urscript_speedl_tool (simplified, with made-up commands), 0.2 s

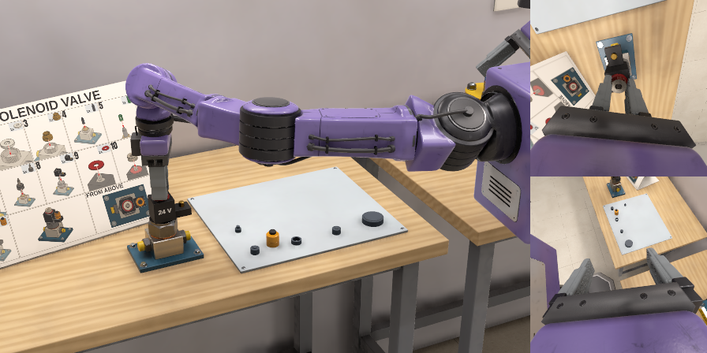R 420 609 1548, -74 67 -5, -18 -14 97, 94. L -214 796 1489, 0 100 0, 2 0 -100, 27. Base. Camera 1782, -1 46 89, 100 2 0

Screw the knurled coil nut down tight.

right: speedl(in_tool([0.000, 0.000, 0.000, 0.00, 0.00, 0.00]), a=5)
right: rq_move(0)
left: speedl(in_tool([0.000, 0.000, 0.000, 0.00, 0.00, 0.00]), a=5)
left: rq_move(153)
set_base([0.000, 0.000, 0.00])
